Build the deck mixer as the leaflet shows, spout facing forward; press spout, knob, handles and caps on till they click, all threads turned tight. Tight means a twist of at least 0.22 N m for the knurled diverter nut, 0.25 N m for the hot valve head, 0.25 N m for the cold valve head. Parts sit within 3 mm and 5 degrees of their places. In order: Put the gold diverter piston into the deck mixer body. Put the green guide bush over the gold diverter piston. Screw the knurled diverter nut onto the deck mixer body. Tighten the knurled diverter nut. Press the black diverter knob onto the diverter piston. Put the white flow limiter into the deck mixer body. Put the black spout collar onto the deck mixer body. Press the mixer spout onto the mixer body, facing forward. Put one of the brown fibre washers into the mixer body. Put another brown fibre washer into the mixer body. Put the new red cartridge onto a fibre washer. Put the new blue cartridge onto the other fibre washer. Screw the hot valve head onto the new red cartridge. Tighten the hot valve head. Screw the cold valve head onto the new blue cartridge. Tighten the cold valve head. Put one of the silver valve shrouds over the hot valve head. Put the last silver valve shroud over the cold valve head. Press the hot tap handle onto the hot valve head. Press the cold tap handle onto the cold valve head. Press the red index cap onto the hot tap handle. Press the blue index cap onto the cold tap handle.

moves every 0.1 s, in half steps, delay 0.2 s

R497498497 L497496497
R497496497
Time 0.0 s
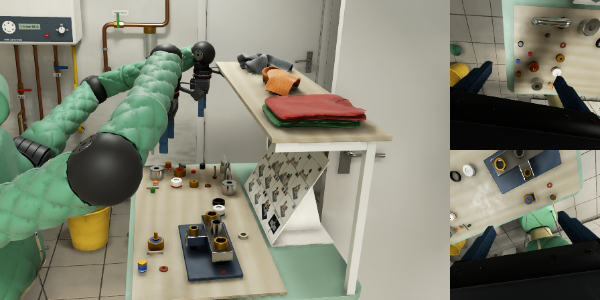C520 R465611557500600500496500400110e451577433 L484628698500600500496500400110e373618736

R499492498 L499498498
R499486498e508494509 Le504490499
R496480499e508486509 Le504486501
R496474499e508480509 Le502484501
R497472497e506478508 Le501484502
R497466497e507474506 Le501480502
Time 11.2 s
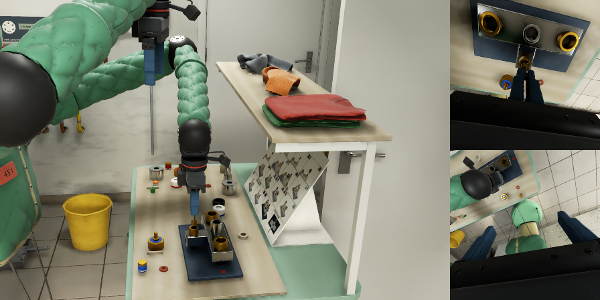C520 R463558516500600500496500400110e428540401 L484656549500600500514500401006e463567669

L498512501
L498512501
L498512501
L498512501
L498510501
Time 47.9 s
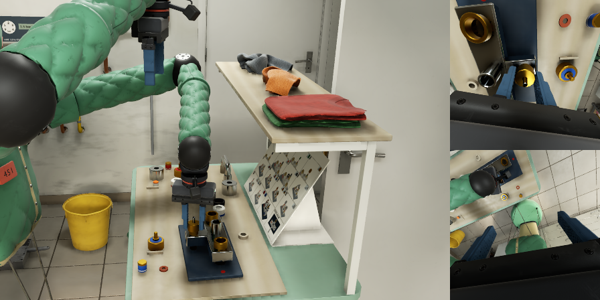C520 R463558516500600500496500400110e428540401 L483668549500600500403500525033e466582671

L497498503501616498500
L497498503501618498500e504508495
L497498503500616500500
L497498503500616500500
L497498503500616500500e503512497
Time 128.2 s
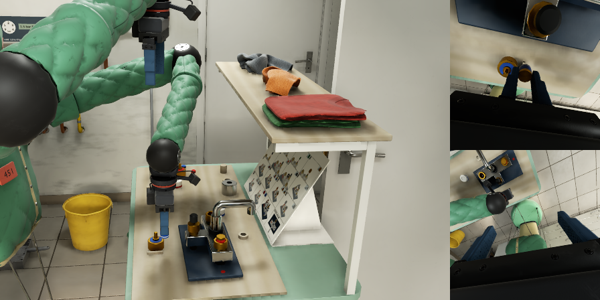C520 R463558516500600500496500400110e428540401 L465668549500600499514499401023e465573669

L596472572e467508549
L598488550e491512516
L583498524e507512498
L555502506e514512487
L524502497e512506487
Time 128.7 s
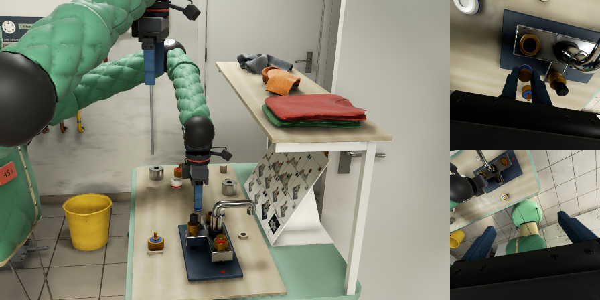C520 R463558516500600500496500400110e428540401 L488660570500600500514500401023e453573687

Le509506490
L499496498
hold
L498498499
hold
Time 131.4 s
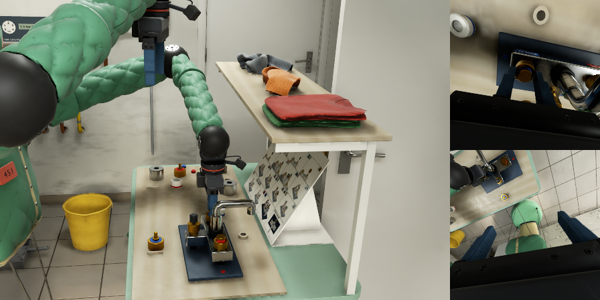C520 R463558516500600500496500400110e428540401 L496667570500600500514500401033e456577685

L492466521500500500527e485488516
L481462557e459490548
L473466592e436502575
L467480611e422516590
L465492619e413522591
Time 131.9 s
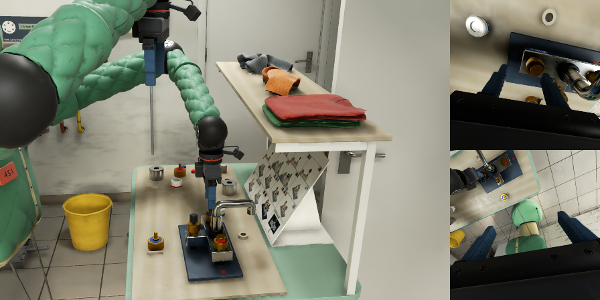C520 R463558516500600500496500400110e428540401 L493660578500600500514500401060e451575690

L463500625e405528591
L465502621
L465504619
L465506619
L466508617e396542563
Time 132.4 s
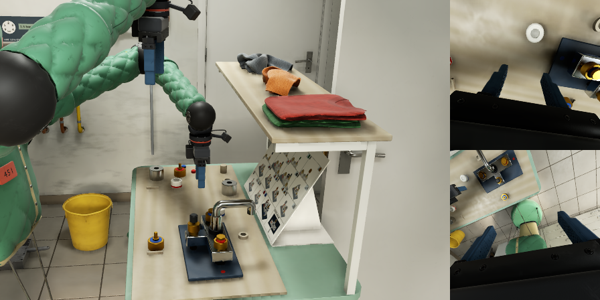C520 R463558516500600500496500400110e428540401 L485660609500600500514499401060e426580715

L465510619e391542558
L464510617e392546550
L466514617e394550542
L466516617
L466518617
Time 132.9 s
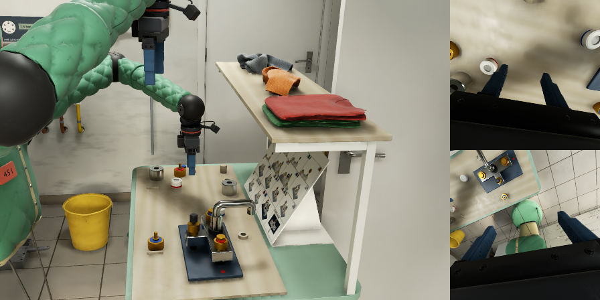C520 R463558516500600500496500400110e428540401 L476663641500600499514499401060e394593733

L466520615
L467524613
L467530611
L471532593e430536503
L479532565e456530500
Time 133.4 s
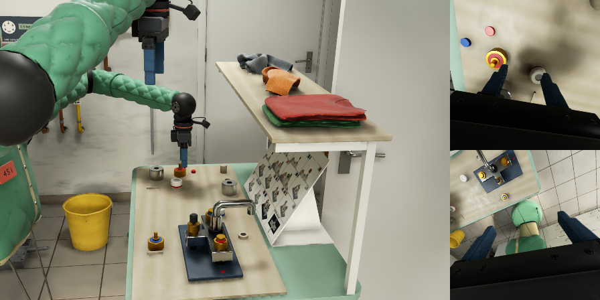C520 R463558516500600500496500400110e428540401 L468669672500600499514499401060e364608740

L490524533e485514500
L497510512e502498501
hold
hold
hold
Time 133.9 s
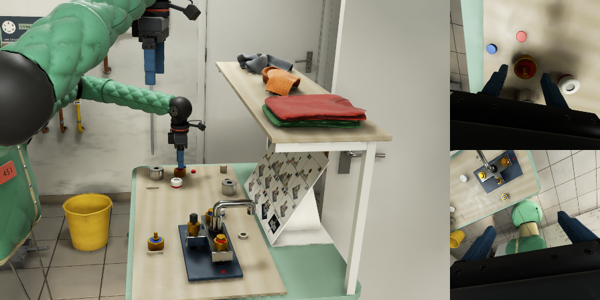C520 R463558516500600500496500400110e428540401 L465676685500600500514500401060e352614741

hold
hold
L499494498
hold
hold
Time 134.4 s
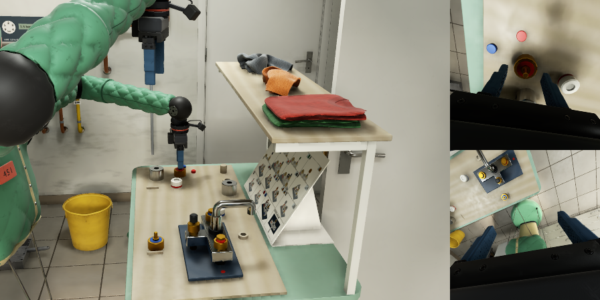C520 R463558516500600500496500400110e428540401 L465676685500600500514500401060e351614741

hold
hold
L497512497
L497528497
L499536498
L501534498
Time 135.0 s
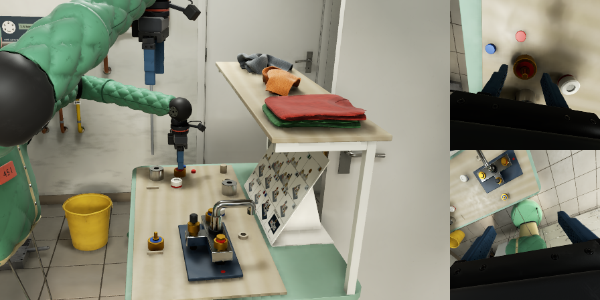C520 R463558516500600500496500400110e428540401 L464678684500600500514500401060e352614741

L498524499
L498510499
hold
hold
L497496497500500500479
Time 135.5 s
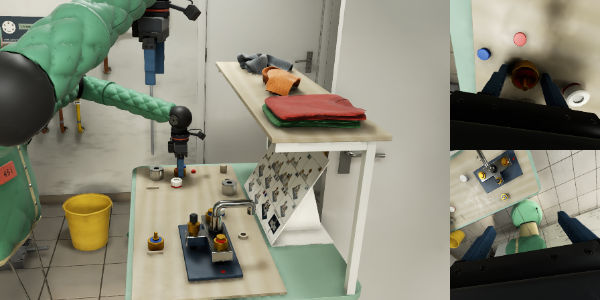C520 R463558516500600500496500400110e428540401 L465685684500600500514500401060e352614741

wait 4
L498496499500500500492
hold
hold
hold
L499480498
L500464492
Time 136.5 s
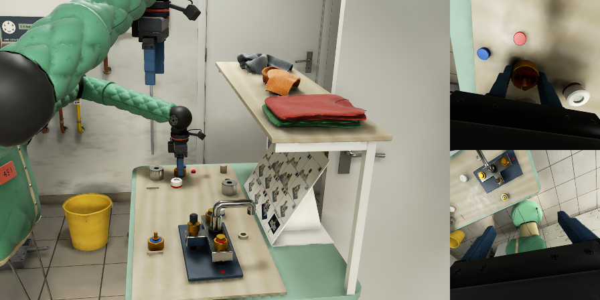C520 R463558516500600500496500400110e428540401 L465685684500600500514500401045e352614741

L507450460500496500500
L518444424501490498500
L524438397500482500500
L527440387500476500500
L526444383500474500500e609444482
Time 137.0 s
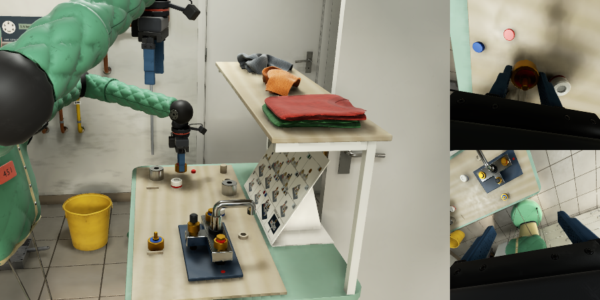C520 R463558516500600500496500400110e428540401 L467676677500600500517500401045e358611741

L526444383500474500500e617438476
L526442383498474499500e620434466
L527446381498474499500e623434459
L527450381498474499500e620434452
L527450379500474500500
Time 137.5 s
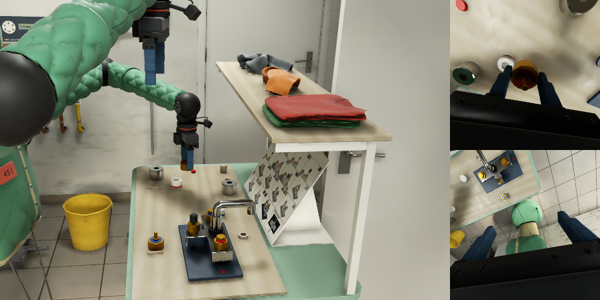C520 R463558516500600500496500400110e428540401 L474662647500600500539500408045e385597736

L529452379500474500500
L530452377498474499500e617438428
L527456379498474499500e610440424
L527458381499474498500e606444416
L527462379501474498500e606452410
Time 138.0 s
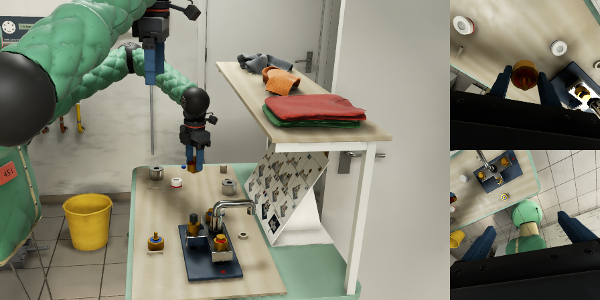C520 R463558516500600500496500400110e428540401 L482650615500600500560500420045e415580721

L528462375500472500500e601450403
L529468373498472499500e597456395
L531472374498474499500e590460393
L528478375500474500500e587468388
L528486377500474500500e582476384
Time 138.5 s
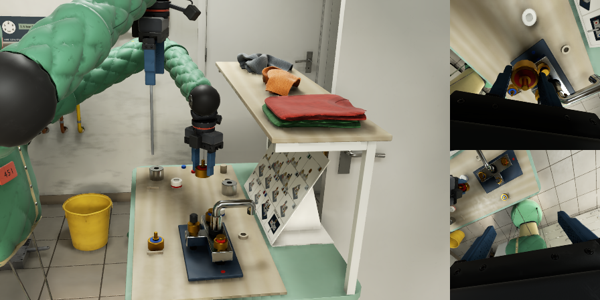C520 R463558516500600500496500400110e428540401 L489642583500600500578500437045e440565698

L528496375499474498500e576484383
L530508377499474498500e572494382
L527532385499474498500e567508384
L527554395498474499500e564520389
L519574428500478500500
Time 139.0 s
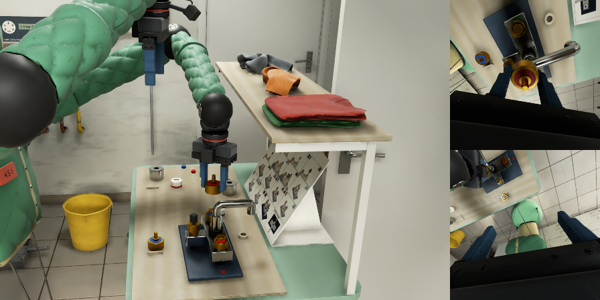C520 R463558516500600500496500400110e428540401 L497640550500600500590500457045e460558668

L510576459500482500500
L502558486499490498500
L500534500
L499510504
hold
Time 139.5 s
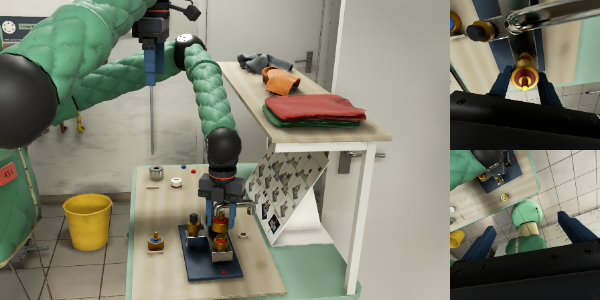C520 R463558515500600500496500400110e428540402 L502657533500600501597500474045e471564649

hold
hold
hold
hold
L498496506
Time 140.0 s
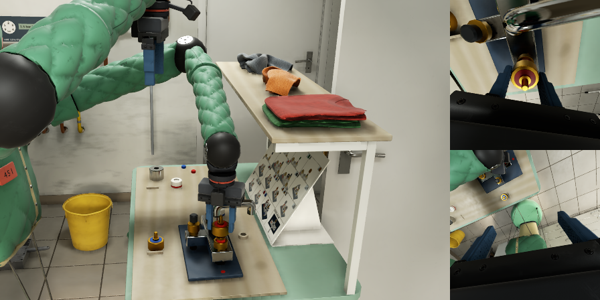C520 R463558515500600500496500400110e428540401 L502659533501600500597500474045e471565649

L498496508
hold
hold
hold
L498504501
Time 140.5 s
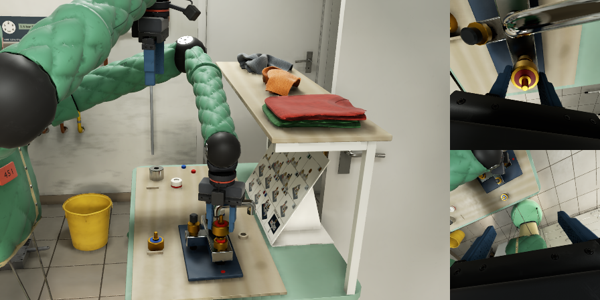C520 R463558516500600500496500400110e428540401 L502659533501600500597500474045e471565650

L497512503
L495514503
L497512503e507512490
L498514501
L498516501
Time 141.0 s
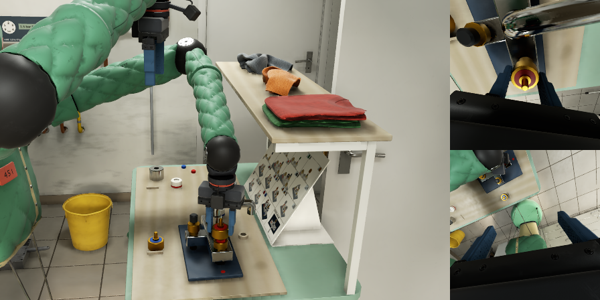C520 R463558516500600500496500400110e428540401 L501662533500600500597500474045e471566650

L498512501
L498506501500508500500
L499498504499500502504
L499498502
hold
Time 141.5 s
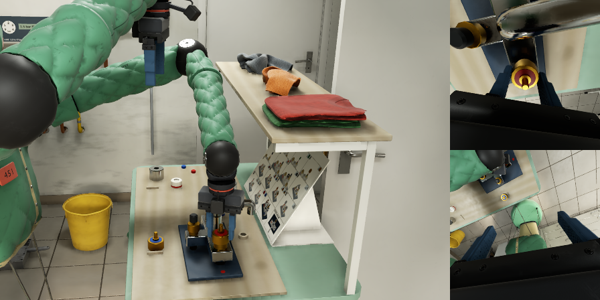C520 R463558515500600500496500400110e428540401 L502665533502600500597498474045e472567649

hold
hold
L497496503501500502492
L497498503501508502500
L498498501501546502500
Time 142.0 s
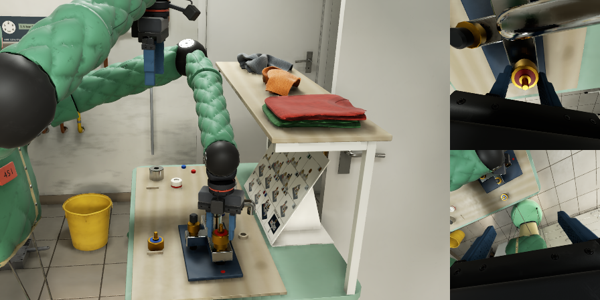C520 R463558516500600500496500400110e428540401 L502665533501600500597498474045e472567649

L498498501501582502500e510532501
L498498501501578502500
L498498501501558502500
L498498501501542502500e506516493
L498498501501536502500
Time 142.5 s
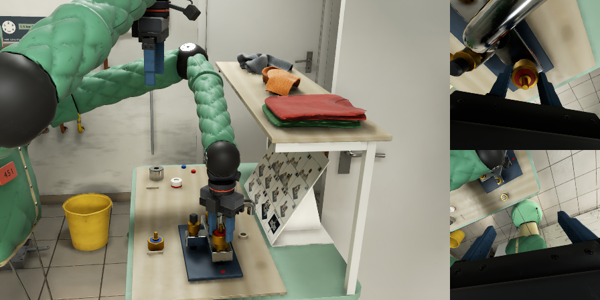C520 R463558516500600500496500400110e428540401 L502665533501600500573499432045e473570650

L498498501501536502500
L498498501501538502500
L498498501502536501500
L498498501502536501500
L498498501502538501500e507512492
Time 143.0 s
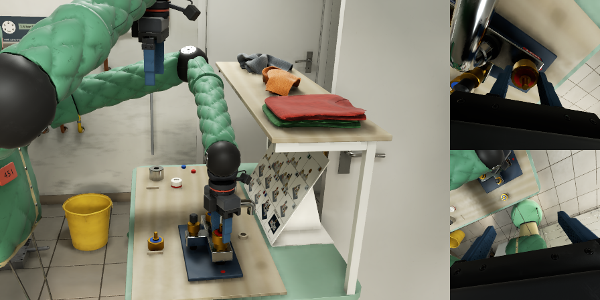C520 R463558516500600500496500400110e428540401 L502665533500600500546500411045e473573651

L498498501502538501500
L498498501502536501500
L498498501502538501500
L498498501502562501500e506516493
L498498501502594501500
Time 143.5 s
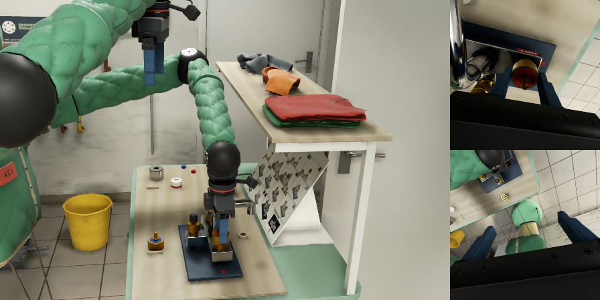C520 R463558516500600500496500400110e428540401 L502665533500600500514500401045e473575652

L498498501502608501500e507524496
L498498501502614501500
L498498501502614501500e507526496
L498498501502614501500
L497498503502616499500e506526500
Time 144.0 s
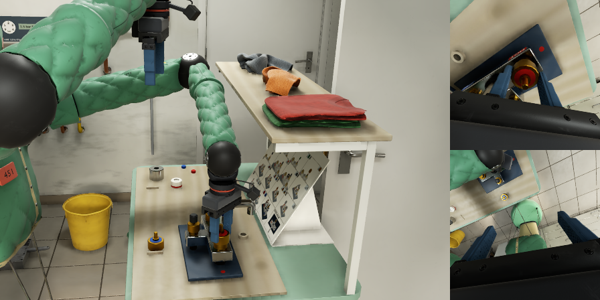C520 R463558516500600500496500400110e428540401 L502665533500600500433500426045e474579653

L497498503501616498500e505520497
L497498503501614498500
L497498503501616498500e505522497
L497498503500614500500
L497498503500616500500e505520497
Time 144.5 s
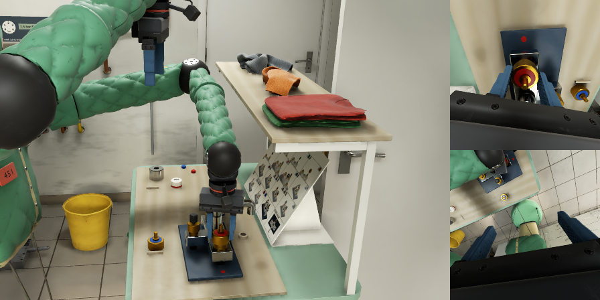C520 R463558515500600500496500400110e428540401 L502665533500600500405500530045e474584654

L497498503500616500500
L497498503500616500500e504520499
L497498503500614500500
L497498503500616500500e503514497
L497498503500614500500
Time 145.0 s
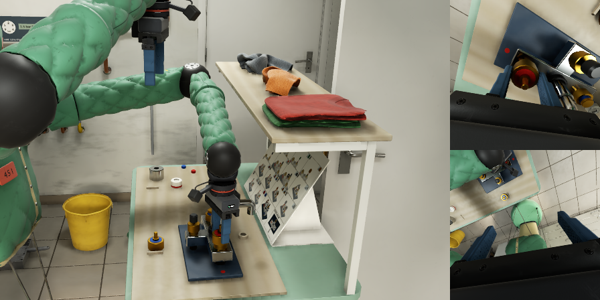C520 R463558515500600500496500400110e428540401 L502665533500600500470500595045e475587654

L499498504500614500500e503518497
L499498504500614500500
L499500504500610500510e504516495
L499500504500574500500
L499500504500528500500
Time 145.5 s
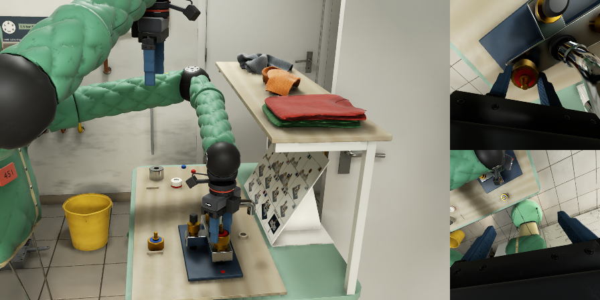C520 R463558515500600500496500400110e428540401 L502665533500600500566500575045e475590655

L498498501500466500500
L498496499500416500500e504502495
L498496499500390500500
L498496501500386500500e503492490
L498498501500386500500
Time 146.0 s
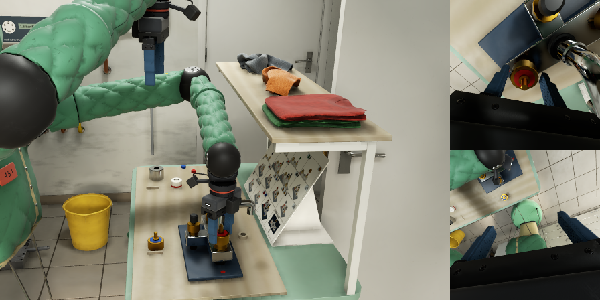C520 R463558516500600500496500400110e428540401 L502666533500600500553500585055e475590655

L498496501501384498500e502494494
L498498501500384500500
L498496501500386500500e502494492
L499496502500384500500
L498496501501384498500e502494492
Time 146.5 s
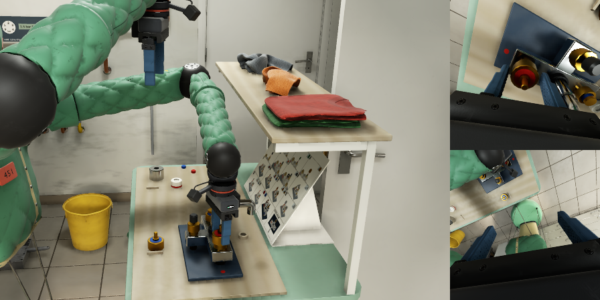C520 R463558516500600500496500400110e428540401 L502666533500600500454499589055e475587654

L498498501500384500500e502494492
L498496501498386499500
L499498502500384500500e502496492
L498498501500388500500
L498496501500386500500e501488488
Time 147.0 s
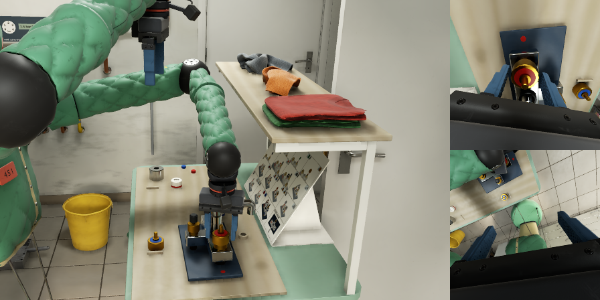C520 R463558515500600500496500400110e428540401 L502666533500600500400500504055e474583654

L497496503500386500500
L498496501500384500500e501488488
L498498501500384500500
L499496502501386498500
L499498504500384500500e502494492
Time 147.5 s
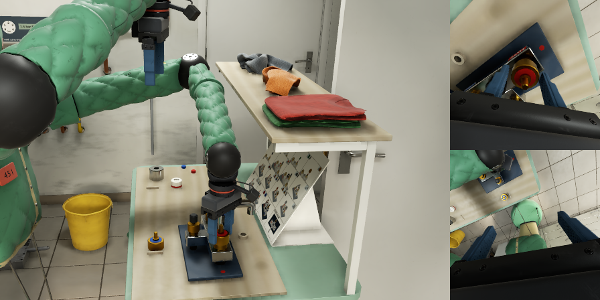C520 R463558516500600500496500400110e428540401 L502666533500600500446500416055e474579652

L498498501498384499500
L498496501500384500500e501486490
L498496501500386500500
L499496502501384498500e500482485
L498498501500388500500
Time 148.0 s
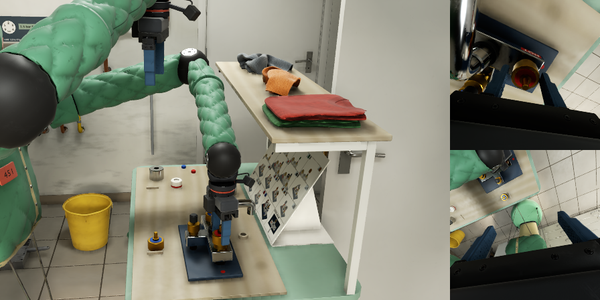C520 R463558516500600500496500400110e428540401 L502666533500600500546501411055e473575651

L498496501500388500484e501482484
L498498501500424500500
hold
L497498503498498499500
hold
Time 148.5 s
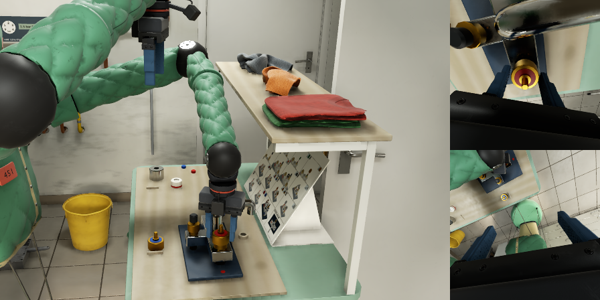C520 R463558515500600500496500400110e428540401 L502666533500600501597501475045e472568649

hold
L497498503501502498492
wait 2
L497498503500546500500
L497498503500592500500e508530502
L497498503500616500500
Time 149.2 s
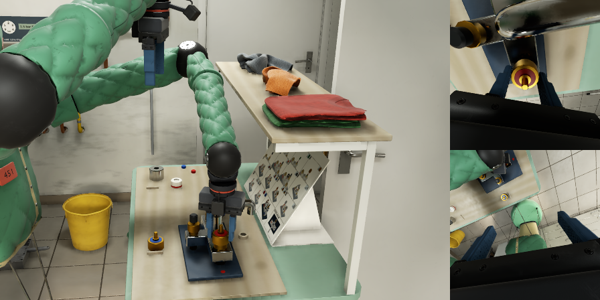C520 R463558515500600500496500400110e428540401 L502666533500600500597500474045e472568649

L497498503500618500500e508530500
L497498503500614500500
L497498503500616500500e508532502
L497498503500618500500
L497498503500616500500e507532504
